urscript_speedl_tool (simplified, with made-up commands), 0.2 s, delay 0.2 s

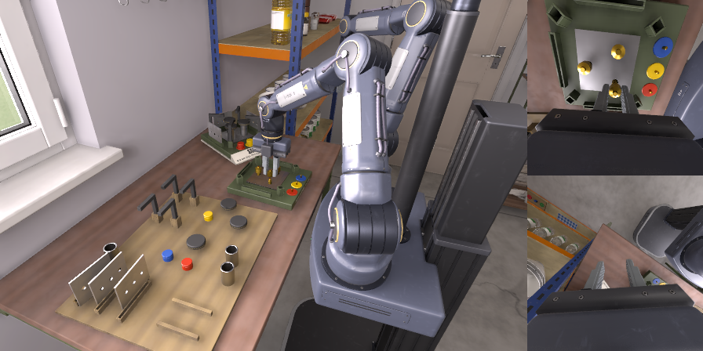R 302 368 1161, 0 100 0, 29 0 -96, 40. L 32 546 873, 0 100 -1, 92 0 -40, 22. Base. Camera 1482, 1 54 84, 100 -2 0

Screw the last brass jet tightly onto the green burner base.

right: speedl(in_tool([0.000, 0.000, 0.000, 0.00, 0.00, 0.00]), a=5)
right: rq_move(162)
left: speedl(in_tool([-0.004, 0.000, 0.002, 0.00, 0.00, 0.00]), a=5)
left: rq_move(255)
set_base([0.000, 0.000, 0.00])
